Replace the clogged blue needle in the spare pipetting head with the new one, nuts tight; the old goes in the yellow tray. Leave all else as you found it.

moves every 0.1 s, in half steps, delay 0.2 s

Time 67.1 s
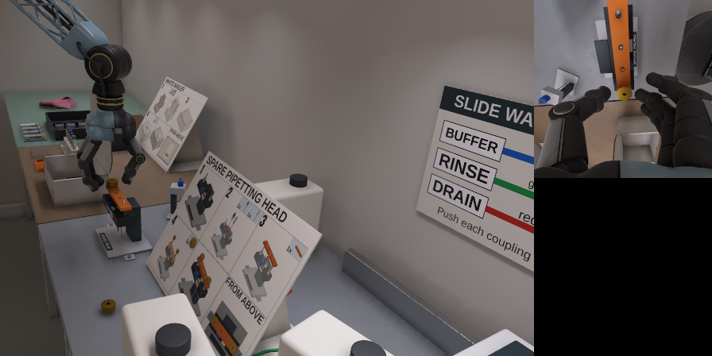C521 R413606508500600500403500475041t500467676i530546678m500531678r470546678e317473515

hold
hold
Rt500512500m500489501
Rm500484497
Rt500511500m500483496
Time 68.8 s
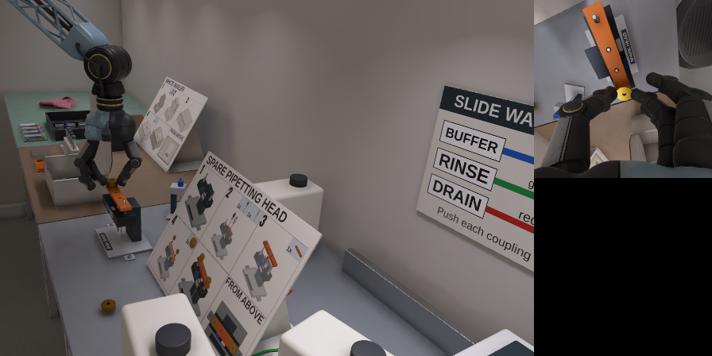C521 R413606508500600500401500485021t500479677i530546678m500523678r470546678e317473516

R500498498500398500500
R500498500500396500500
R500498500502396500500
R500498498502396500500
R500498498502396500500
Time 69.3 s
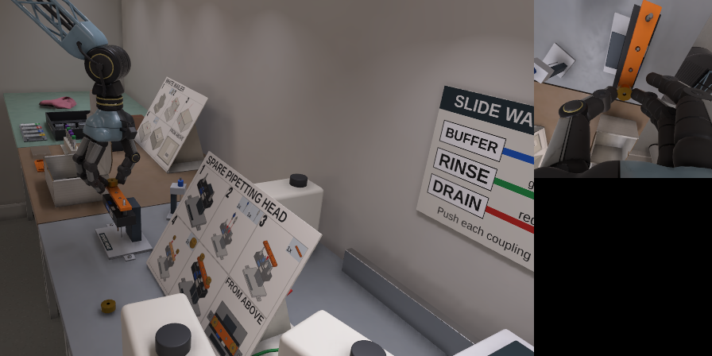C521 R413606508500600499435500424021t500479677i530546678m500523678r470546678e319469508

R500498498500398500500
R502498498500398500500
R502498498502398500500
R502498498502396500500
R502498498502396500500
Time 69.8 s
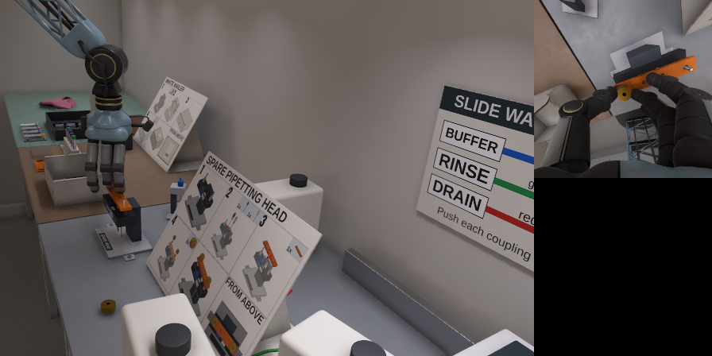C521 R412606508500600499528500404021t500479677i530546678m500523678r470546678e325463494

R502498500500396500500
R504498500502398500500
R504498500502398500500
R504498500502396500500
R504498500500396500500
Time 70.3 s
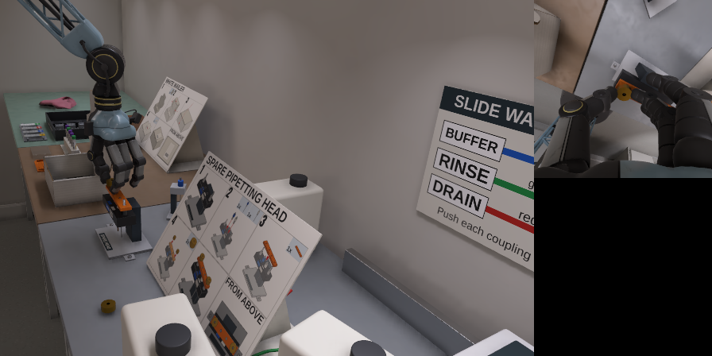C521 R412606508500600500589500454021t500479677i530546678m500523678r470546678e328461486

R504498502500396500500t500501498
R504498502502398502500t500502498e516498469
R502498502502398502500t500504497
R498498502502396502500t500509496
R496498500502396500500t500513495
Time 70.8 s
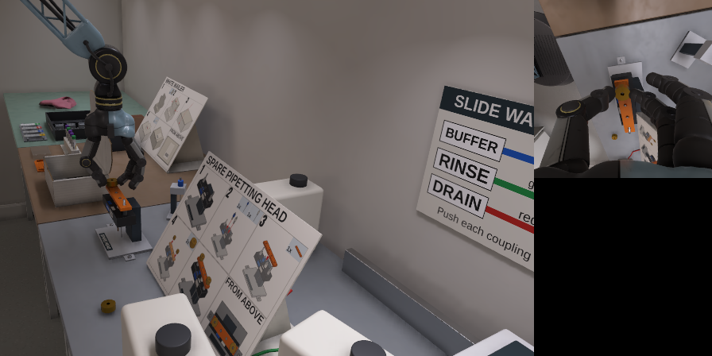C521 R413606508500600500587500549021t500475677i530546678m500519677r470546678e333460475

R498498498502398500500t500517494
R498498500500398500500
R500498500500396500500
R500496500500396500500t500505500
R500496500500398500500t500507500
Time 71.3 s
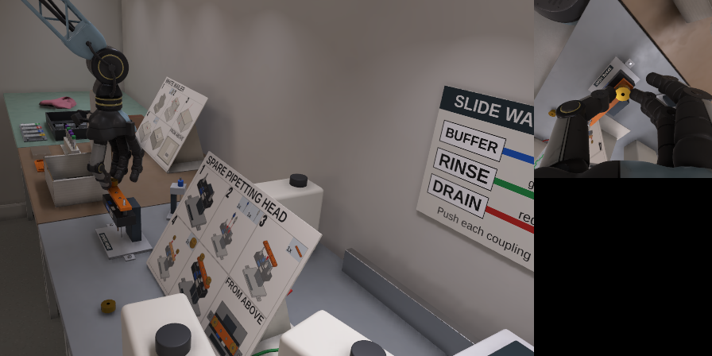C521 R413606508500600500515500599021t500477676i530546678m500521677r470546678e338460465

R500498500500398500500t500510500
R502498498502398502500t500513498
R502498498502396502500t500516496
R502500500502396500500t500518493
R500500500500396500500
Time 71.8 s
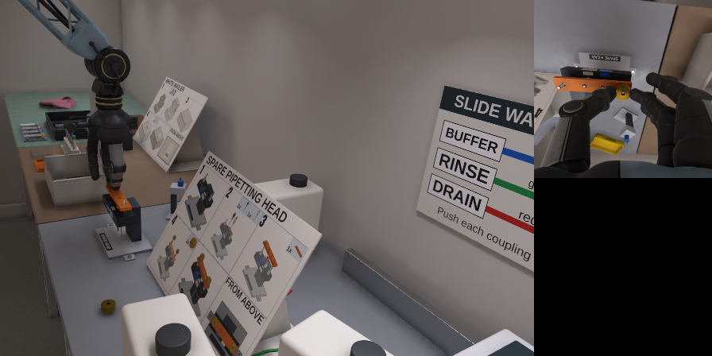C521 R413606508500600500439500579021t500477678i530546678m500521678r470546678e342461458

R500498502500398500500
R500498502500398502500t500500497
R498498500502398500500
R500498500502396500500t500500495
R502496500502396500500t500503496
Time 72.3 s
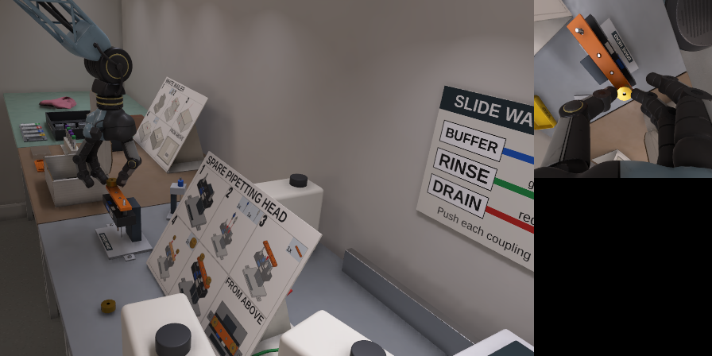C521 R413606508500600499400500501021t500478677i530546678m500522678r470546678e347464447

R504496500500398500500t500507496
R504498500500424500500t500510498
R504496502502462500500
R504496502502490500500
R504498500t500504503
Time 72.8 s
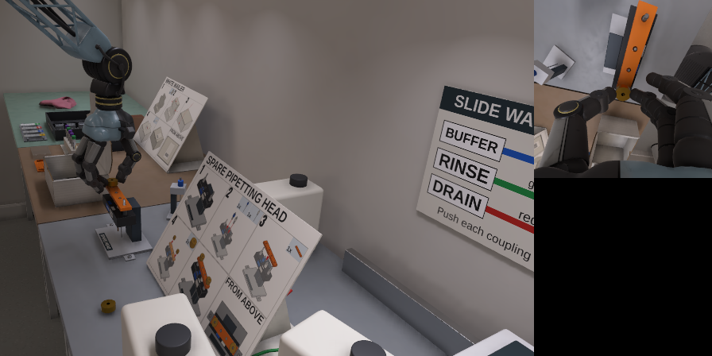C521 R413606508500600499429499430021t500477674i530546678m500521677r470546678e353468437

Rt500505503
Rt500492502m500510500
Rt500486498m500511499
Rt500489494
R500500500t500491497m500509500
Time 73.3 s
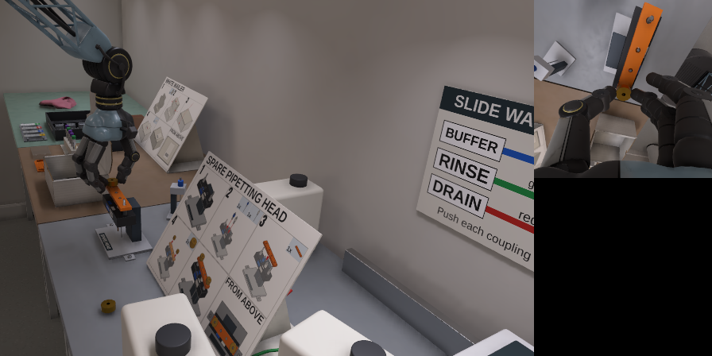C521 R413606508500600500430500428031t500473677i530546678m500527677r470546678e353469436

Rt500498499m500502500
Rt500501502m500499501
Rm500497501
hold
hold
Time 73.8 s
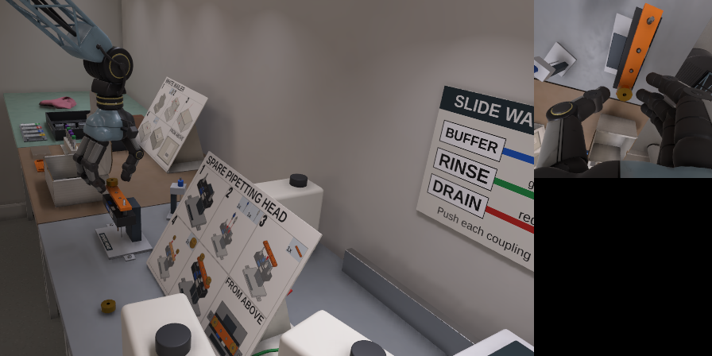C521 R413606508500600500430500429042t500467675i530546678m500532678r470546678e353469436

Rm500499500
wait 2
R500498500500540500500
R500498500498580500500
R498496502498602500500
R500498500500602500500
R500498496500602500500
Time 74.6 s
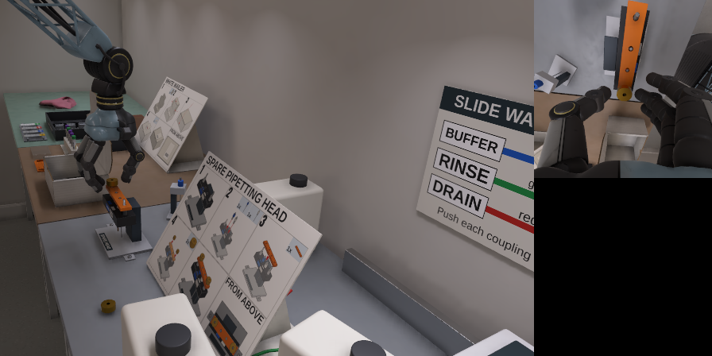C521 R413606508500600500410500457040t500467676i530546678m500531678r470546678e350466442

R500498498498604500500
R498498500498604500500
R498500500498602500500
R500500498500602500500
R500500500500602500500
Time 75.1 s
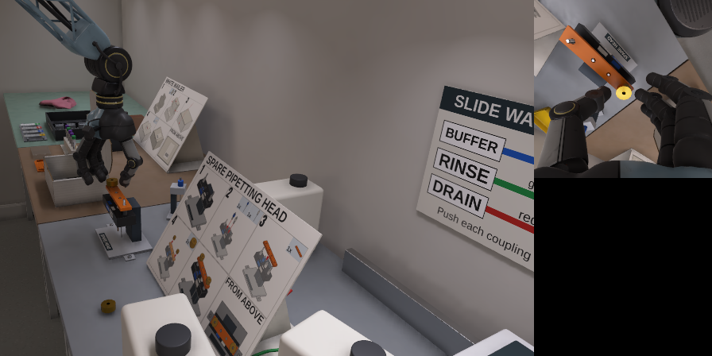C521 R413605508500600500410500544040t500467676i530546678m500531678r470546678e344462452

R500500500498604500500
R498498500498604500500
R498500500498602500500
R498500500500602500500
R500500500500602500500
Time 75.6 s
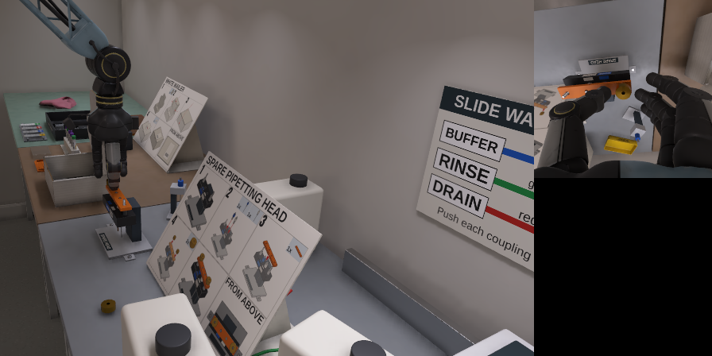C521 R413605508500600500479500598040t500467676i530546678m500531678r470546678e339460461

R500500500498602500500
R498500500498602500500
R498500500498604500500
R498500500498604498500
R500500500498602500500e479500545
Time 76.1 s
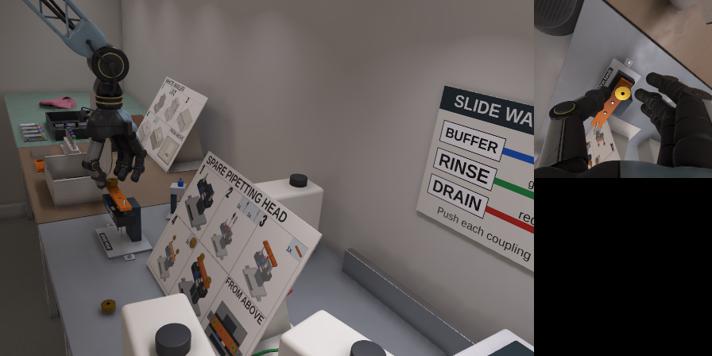C521 R413605508500600500556500583040t500467676i530546678m500531678r470546678e336459469

R500500502500602500500
R500500502500602500500
R500500500498602500500
R500500500498602500500
R500500502498604498500
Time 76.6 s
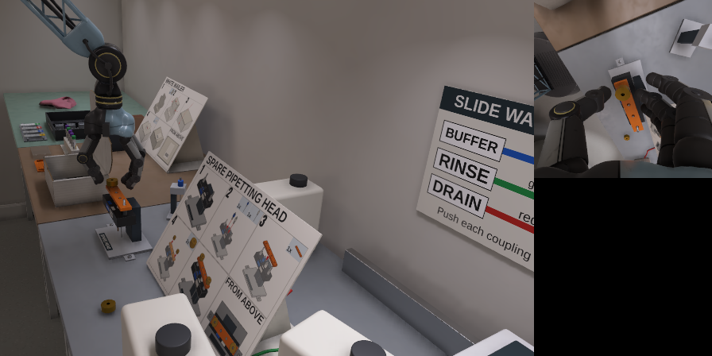C521 R413605508500600500600500507040t500467676i530546678m500531678r470546678e331459479

R500500502500604498500
R500500502500602500500
R500500500500602500500
R500500500498602500500
R500500500498602500500
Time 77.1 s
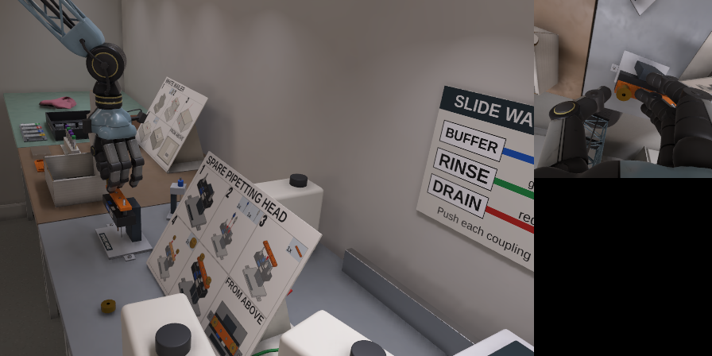C521 R413605508500600500567500426040t500467676i530546678m500531678r470546678e327461488

R502502500498602500500
R502500498498604500500
R500500500498604500500
R500500500498602500500
R502502500500602500500
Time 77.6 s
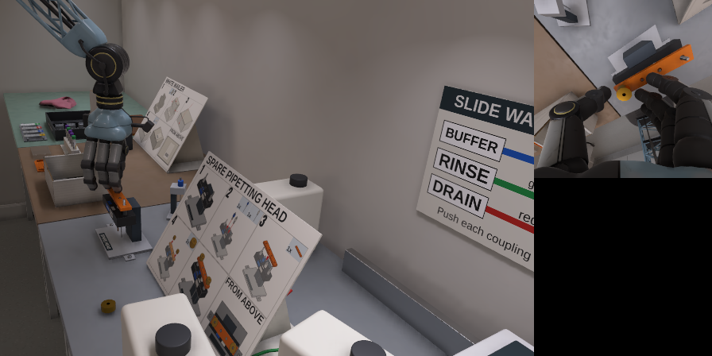C521 R413605508500600500475500403040t500467676i530546678m500531678r470546678e322465501

R500502498500602500500
R500504498498604498500
R500504498498602500500e480532555
R500502500498578500500
R500500500500538500500
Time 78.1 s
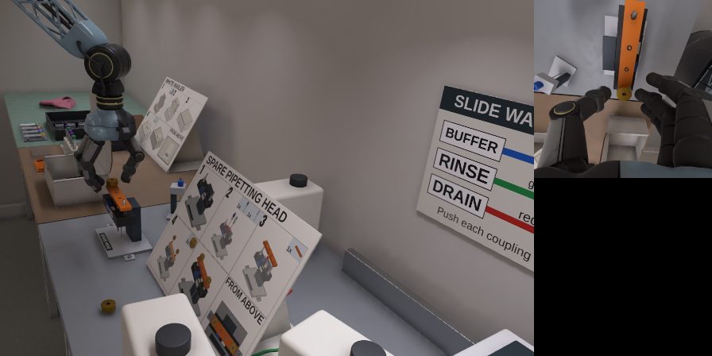C521 R413606508500600500409500460040t500467676i530546678m500531678r470546678e318471513

R500500498500510500500
hold
hold
Rt500512500m500489500
R500498500m500483496
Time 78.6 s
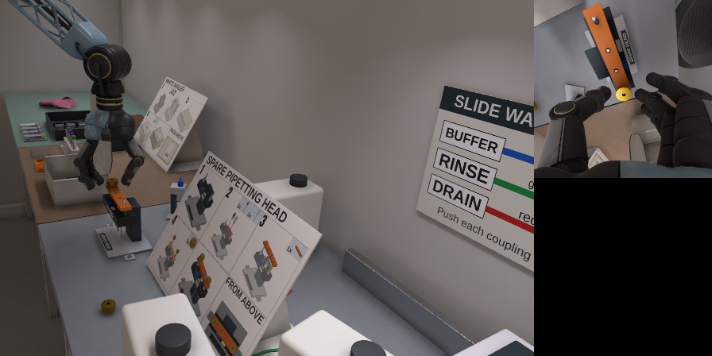C521 R413606508500600500401500485040t500467676i530546678m500531678r470546678e317473515

Rm500483496
Rm500482494
Rt500505499m500481493
Rt500508499
Rt500511498
Rt500513497
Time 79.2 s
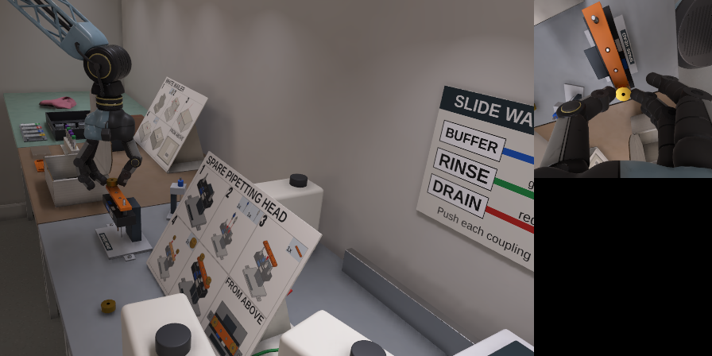C521 R413606508500600500401500484022t500476677i530546678m500522677r470546678e317473515

Rt500515495
Rt500516494
hold
R500500500
hold
R500500500500478500500
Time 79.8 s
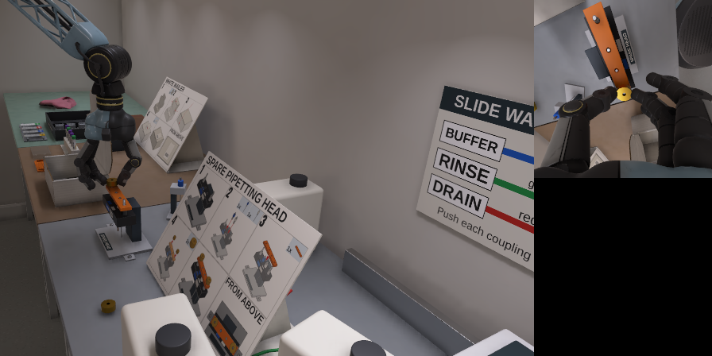C521 R413606508500600500401500484021t500479677i530546678m500523678r470546678e317473515

R500500500500440500500
R500500500500410500500
R498498500502398500500
R498498500502396500500
R500498500502396500500
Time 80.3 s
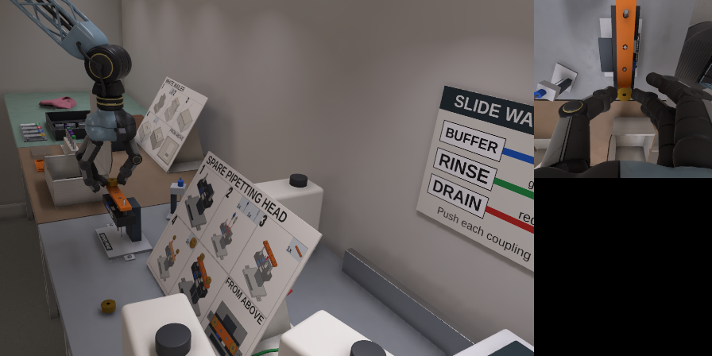C521 R413606508500600500417500444021t500479676i530546678m500523678r470546678e318471511

R500500500500396500500
R500500498500398500500
R500498498502398500500
R500498498502398500500
R500500498502396500500
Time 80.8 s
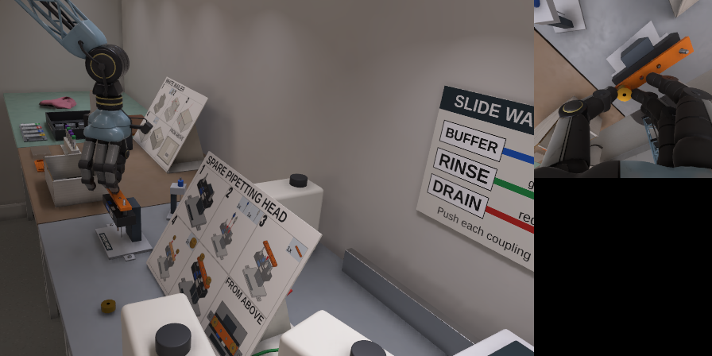C521 R413606508500600499493499400021t500479676i530546678m500523678r470546678e323465500

R502500498502396500500
R502498498502398500500
R502498498500398500500
R502498500500396500500
R504498500502396500500
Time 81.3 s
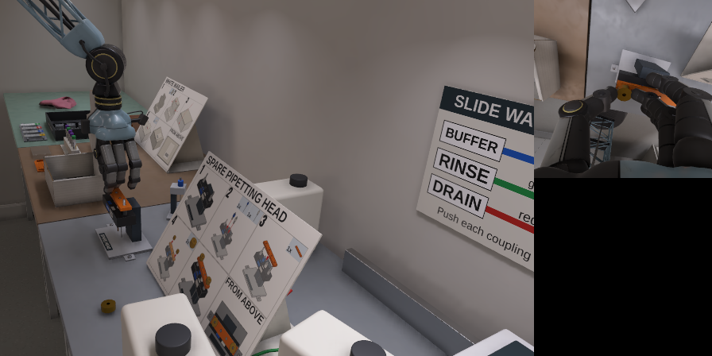C521 R412606508500600500574500432021t500479676i530546678m500523678r470546678e327461488

R504500500502398502500
R504500500502398500500
R504500500502398500500
R502498500502396500500t500501499
R502498502500396500500t500502498
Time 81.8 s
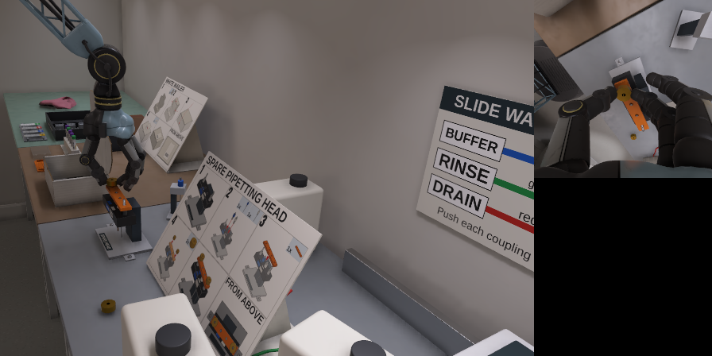C521 R412606507500600500597500524021t500478677i530546678m500522677r470546678e332459476

R502498502500396500500t500504497
R500500500500398502500t500508496
R498498498502398502500t500512495
R500498498502398502500t500516495
R500498498502396500500e515502467
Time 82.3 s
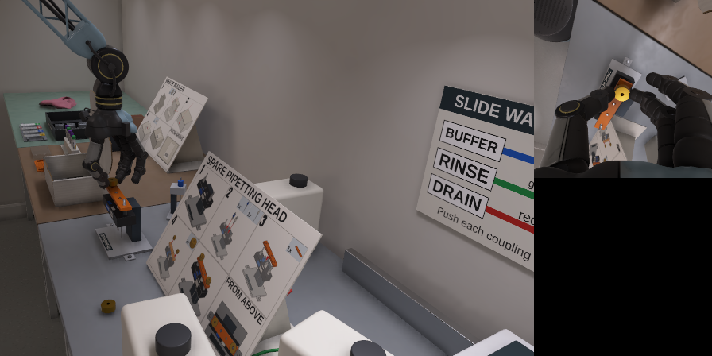C521 R413606508500600499549500587022t500475676i530546678m500520677r470546678e336459469

R500498498500396500500
R500498500500398500500
R502498500500398500500
R502498500502398500500
R502498500502396500500
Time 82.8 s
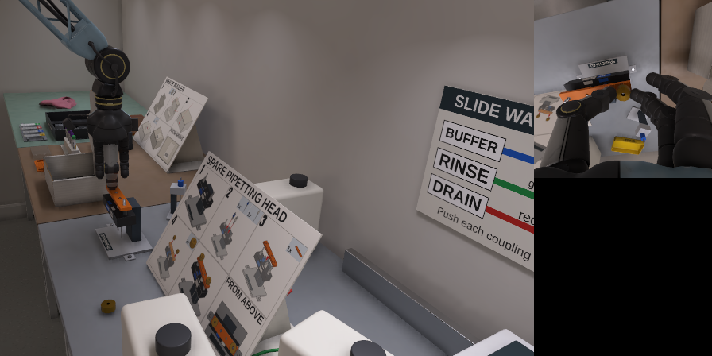C521 R413606508500600500462500593021t500477676i530546678m500521677r470546678e340460460

R502498500500396500500
R502498502500396500500
R500498502500398500500
R500498500502398500500
R500498500502398500500
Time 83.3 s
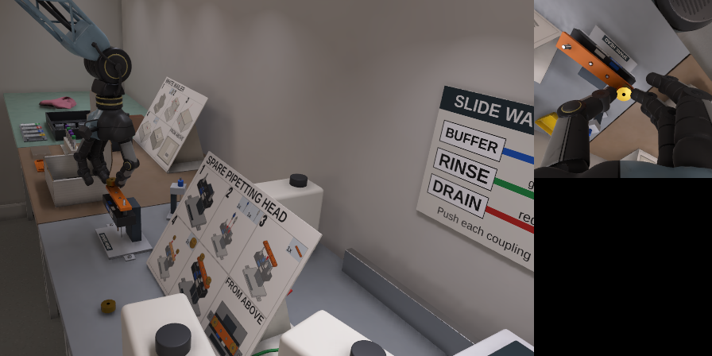C521 R413606508500600500404500527021t500478676i530546678m500522677r470546678e345463450

R500498500500398500500
R502496502500396500500
R502496500500406500500
R502498500502440500500
hold
